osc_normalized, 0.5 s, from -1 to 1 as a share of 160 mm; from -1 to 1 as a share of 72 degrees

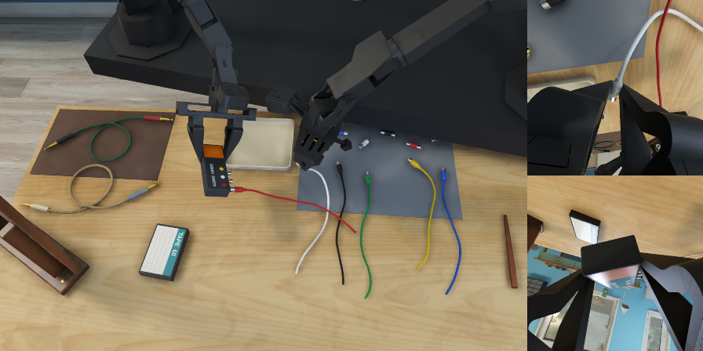R 405 -155 126, 74 8 -67, -47 77 -42, 43. L 347 13 88, 14 -28 -95, 97 -14 18, 10. Camera 835 154 824, -50 -24 -83, -31 95 -8

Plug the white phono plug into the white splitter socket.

[0.000, 0.000, 0.000, 0.000, 0.000, 0.000, -0.19, 0.304, -0.367, 0.030, -0.269, 0.057, 0.472, 0.83]
